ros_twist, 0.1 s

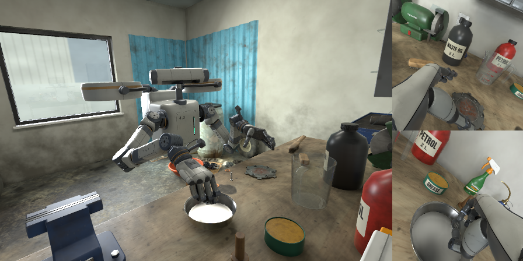R 603 -305 53, 34 -2 -94, 94 -4 34, 9, tips 18 29 107, 18 62 108, 7 44 70, -10 41 62, -22 39 56. L 477 115 99, 54 -68 -50, -81 -58 -8, 96, tips 15 12 123, 21 -106 124, 4 -106 125, -13 -107 122, -28 -104 102. Camera 972 -635 393, -76 61 -24, 63 77 -4

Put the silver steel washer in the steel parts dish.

right_twist: {linear: {x: 0.000, y: 0.000, z: 0.000}, angular: {x: 0.00, y: 0.00, z: 0.00}}
right_gripper: {position: 0.005}
right_thumb: {thumb_x: 0.000, thumb_y: 0.000, thumb_z: 0.000}
right_index: {index_x: -0.013, index_y: 0.011, index_z: 0.001}
right_middle: {middle_x: 0.000, middle_y: 0.000, middle_z: 0.000}
right_ring: {ring_x: 0.000, ring_y: 0.000, ring_z: 0.000}
right_little: {little_x: 0.000, little_y: 0.000, little_z: 0.000}
left_twist: {linear: {x: 0.000, y: 0.000, z: 0.000}, angular: {x: 0.00, y: 0.00, z: 0.00}}
left_gripper: {position: 0.096}
left_thumb: {thumb_x: 0.000, thumb_y: 0.000, thumb_z: 0.000}
left_index: {index_x: 0.000, index_y: 0.000, index_z: 0.000}
left_middle: {middle_x: 0.000, middle_y: 0.000, middle_z: 0.000}
left_ring: {ring_x: 0.000, ring_y: 0.000, ring_z: 0.000}
left_little: {little_x: 0.000, little_y: 0.000, little_z: 0.000}
